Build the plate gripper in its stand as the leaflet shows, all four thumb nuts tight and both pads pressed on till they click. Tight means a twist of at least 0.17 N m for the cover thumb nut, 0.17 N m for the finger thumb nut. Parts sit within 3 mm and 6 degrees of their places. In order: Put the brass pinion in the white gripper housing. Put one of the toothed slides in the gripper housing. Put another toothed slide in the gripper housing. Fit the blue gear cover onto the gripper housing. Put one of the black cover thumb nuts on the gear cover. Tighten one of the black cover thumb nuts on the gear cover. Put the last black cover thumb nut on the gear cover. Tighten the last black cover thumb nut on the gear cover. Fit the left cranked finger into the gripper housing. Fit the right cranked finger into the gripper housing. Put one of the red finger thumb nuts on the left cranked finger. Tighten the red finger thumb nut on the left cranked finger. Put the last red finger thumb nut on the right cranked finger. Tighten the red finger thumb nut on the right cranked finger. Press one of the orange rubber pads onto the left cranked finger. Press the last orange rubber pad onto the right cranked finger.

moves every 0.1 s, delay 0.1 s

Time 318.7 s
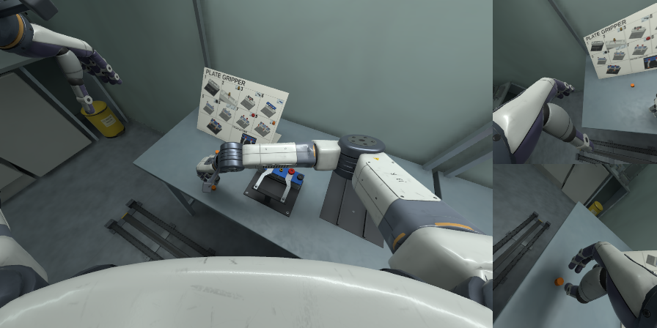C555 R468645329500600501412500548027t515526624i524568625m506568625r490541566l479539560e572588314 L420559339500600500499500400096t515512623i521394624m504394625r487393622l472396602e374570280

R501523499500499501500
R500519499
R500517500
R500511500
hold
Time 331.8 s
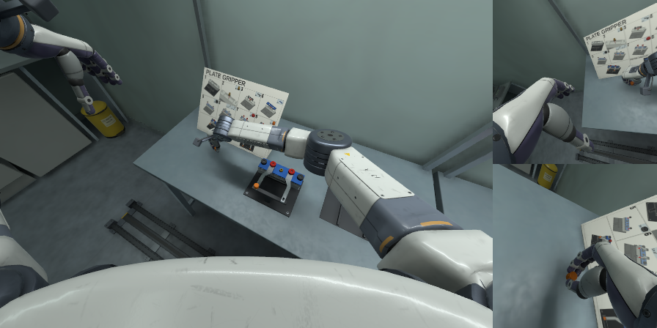C555 R468649376500600501446499584009t515534624i524558625m506558625r490540559l479540554e552585316 L420559339500600500499500400096t515512623i521394624m504394625r487393622l472396602e374571280

R538483463499476500500
R539487461499474500500e560489495
R540491460499474500500r500501499l500501498e556487492
R539491460499473500500
R539490460499473500500
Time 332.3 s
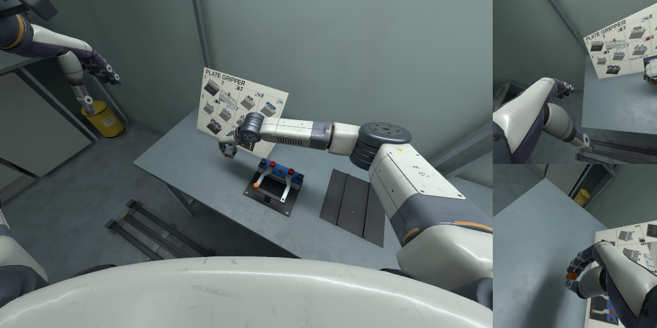C555 R487641357500600501416500555009t515534624i524558625m506558625r490541557l478541552e580579315 L420559339500600500499500400096t515512623i521394624m504394625r487393622l472396602e374571280

R539490460499473500500r499501499
R541491460499473500500
R540491460499473500500
R539491461499473500500
R539490461499473500500
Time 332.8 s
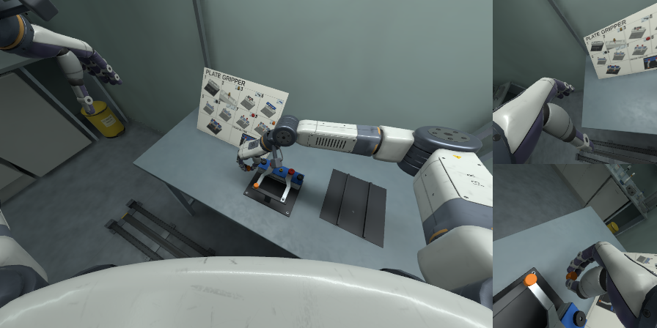C555 R506636337500600501401500512009t515534624i524558625m506558625r490542556l478541551e603574307 L420559339500600500499500400096t515512623i521394624m504394625r487393622l472396602e374571280

R540490460499473499500e532491477
R540491460499474499500
R540491460499473500500
R538492461499474500500
R532496467499478500500
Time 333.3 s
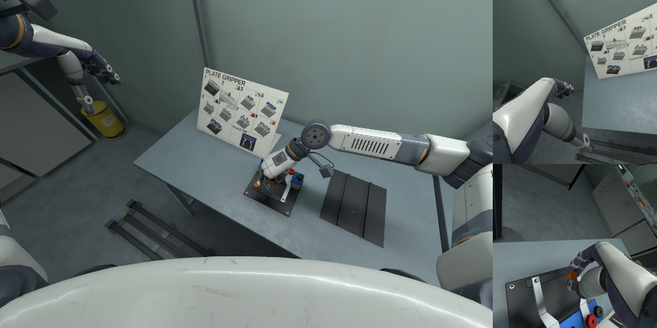C555 R527631317499600501406500466009t515534624i524558625m506558625r490542556l478541551e619571294 L420559339500600500499500400096t515512623i521394624m504394625r487393622l472396602e374571280

R524501476499484499500
R514503487499490499500
hold
hold
hold
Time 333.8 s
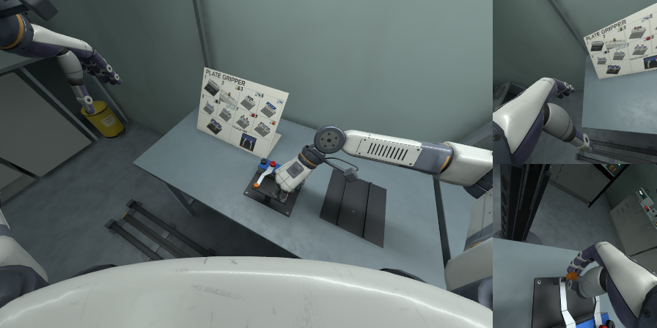C555 R535630309500600501415500448009t515534624i524558625m506558625r490542556l478541551e625570288 L420559339500600500499500400096t515512623i521394624m504394625r487393622l472396602e374570280

hold
R500501500
R500503500
R500506501
R500507501
R500506501
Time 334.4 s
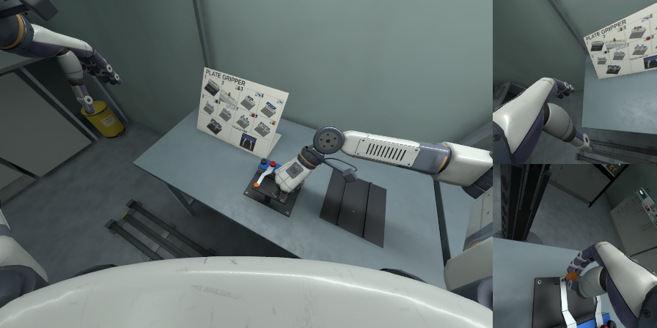C555 R535632309500600500415500448009t515534624i524558625m506558625r490542556l478541551e625571288 L420559339500600500499500400096t515512623i521394624m504394625r487393622l472396602e374570280

R501506501
R501506501
R500506500
R499506500
R500506500
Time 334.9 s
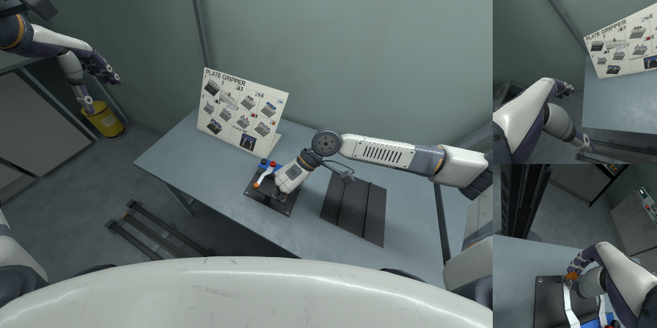C555 R535635309500600500415500448009t515534624i524558625m506558625r490542556l478541551e625572288 L420559339500600500499500400096t515512623i521394624m504394625r487393622l472396602e374570280

R500506500
R500506500e500499501
R500506500t500517494m499492497r500501499
R500504500
R500502500
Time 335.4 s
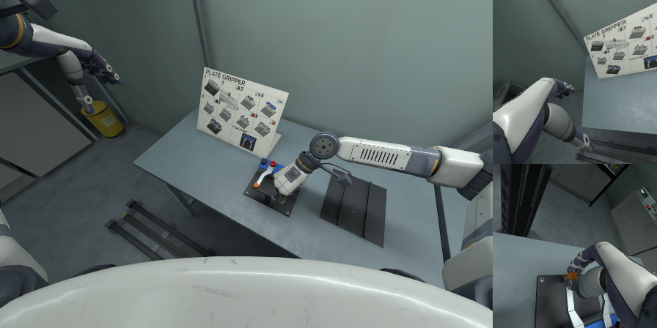C555 R535638309500600500415500448009t515534624i524558625m506558625r490542556l478541551e624572288 L420558339500600500499500400096t515512623i521394624m504394625r487393622l472396602e374570280

hold
hold
R500502500t502520493i498489496m500489495
R500504501t503524490i498487495m500487494
R500504500t503525490
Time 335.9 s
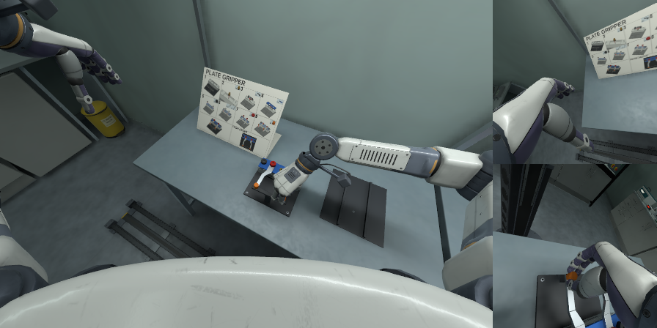C555 R535638309500600500415500448009t514535624i524558625m506559626r490543556l478541551e624573288 L420558339500600500499500400096t515512623i521394624m504394625r487393622l472396602e374570280

Ri497487495
hold
hold
R501502500
hold
R501501499
R502501499
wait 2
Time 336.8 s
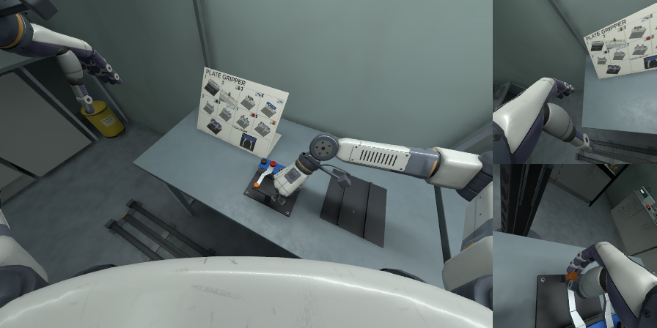C555 R535639309500600501415500448008t514535624i524557625m507558626r490543556l478541551e625573288 L420559339500600500499500400096t515512623i521394624m504394625r487393622l472396602e374570280

hold
R500501499499500500500t502513496i498494498m499494498
Rt501500500i500499500m500499500
Rt500498500i500502500m500502500
Rt500497500i500504500m501504500
R501501500t500493500i500510500m500509500r500499502l500499501
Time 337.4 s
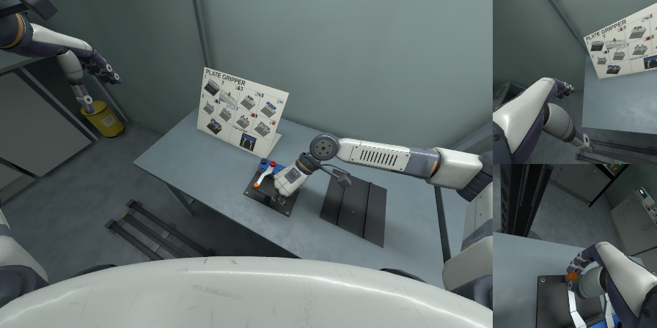C555 R535639309500600500415500448012t514532625i524558625m506559626r490543556l478541551e624573288 L420558339500600500499500400096t515512623i521394624m504394625r487393622l472396602e374570280

Rt501493499m500509499r501497503l501498505
Ri500505500m500505499r500498506l500499504
Rt501499500r500499504l500499503
R500491500500499500500m500499500l500499505
R500474500500497500500r500500502
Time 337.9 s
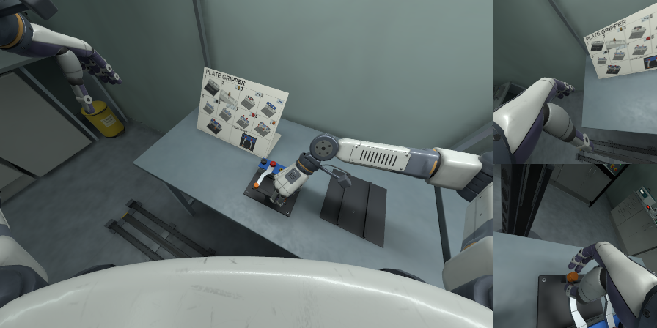C555 R535639309500600500415500448028t515525624i524567625m507568625r490540561l478540555e624573288 L420558339500600500499500400096t515512623i521394624m504394625r487393622l472396602e374570280

R500463500501489500500t500501500r500500502
R499463500500478500500r500500502
R499469500500469500500r500500502e483487523
R499472501499466500500r500500502
R500474501500467499500r500500502
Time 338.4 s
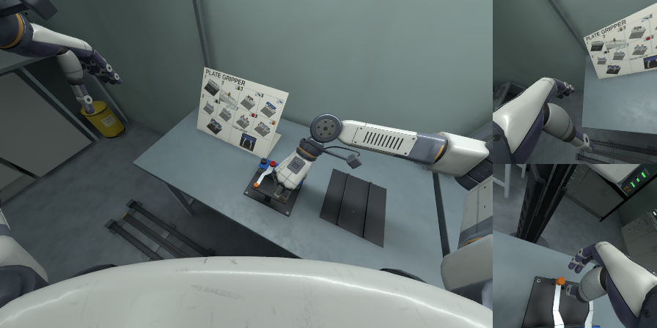C555 R535624309499600500432500427026t515526624i524567625m507567625r490540564l478539559e621568293 L420558339500600500499500400096t515512623i521394624m504394625r487393622l472396602e374570281

R500477500500471499500
R500483499500479500500
R500492500499489500500
R500498500
hold
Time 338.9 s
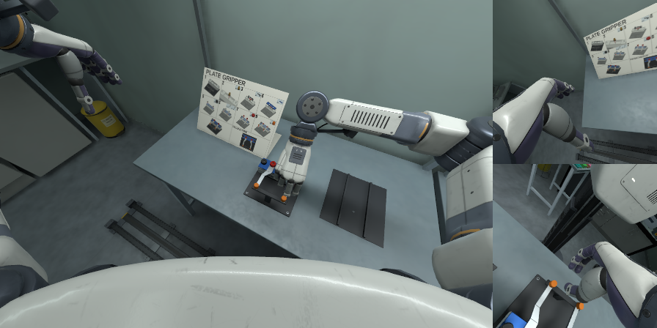C555 R536614309499600500468500405026t515526624i524567625m507567625r490540566l478539559e614564301 L420559339500600500499500400096t515512623i521394624m504394625r487393622l472396602e374570280

hold
hold
R500500500
hold
hold
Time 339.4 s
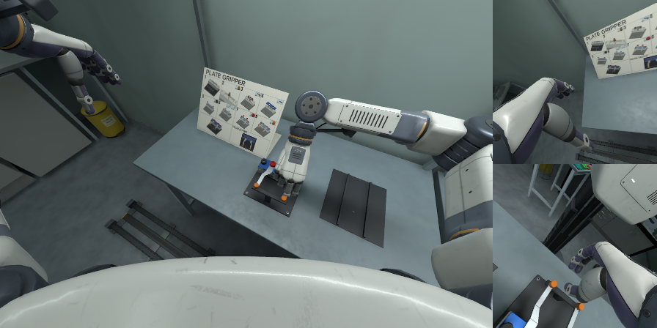C555 R535614308500600500468500405026t515526624i524567625m507567625r490540566l478539559e613564302 L420559339500600500499500400096t515512623i521394624m504394625r487393622l472396602e374571280

hold
hold
hold
hold
hold
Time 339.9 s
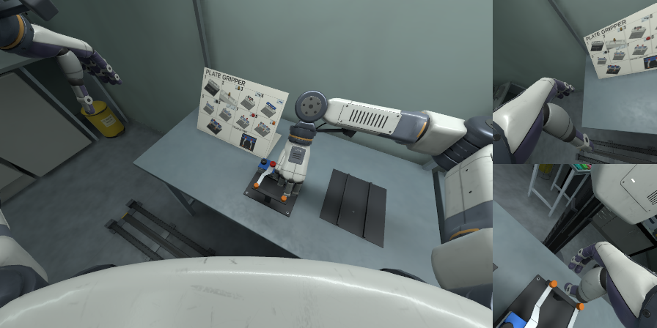C555 R535614309500600500468500405026t515526624i524567625m507567625r490540566l478539559e613564301 L420559339500600500499500400096t515512623i521394624m504394625r487393622l472396602e374571280

done
